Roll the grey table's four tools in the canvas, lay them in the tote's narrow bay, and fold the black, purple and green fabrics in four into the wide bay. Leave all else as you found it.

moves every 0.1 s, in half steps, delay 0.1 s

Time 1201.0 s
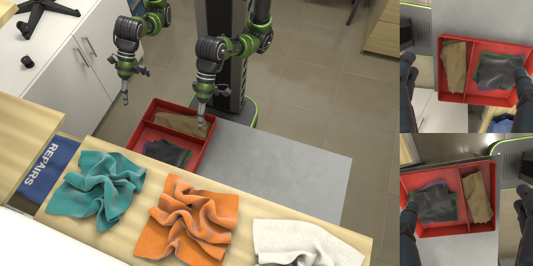C561 R422724429500600500541500591126t500425645i512574647m488574647e438715517 L490724403500600500468500405126t500575645i512426647m488426647e539715478

R500498502
hold
hold
hold
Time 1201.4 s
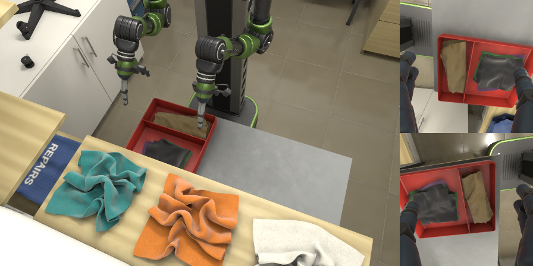C561 R422724429500600500541500591126t500425645i512574647m488574647e437715517 L490724403500600500468500405126t500575645i512426647m488426647e539715478

R502498502
L502500502
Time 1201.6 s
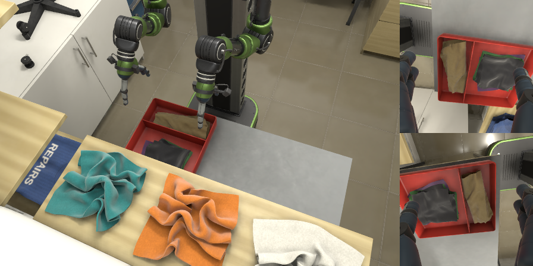C561 R422724429500600500541500591126t500425645i512574647m488574647e437715517 L490724403500600500468500405126t500575645i512426647m488426647e539715478

hold
R502500502
hold
hold
hold
hold
hold
L502498502
done
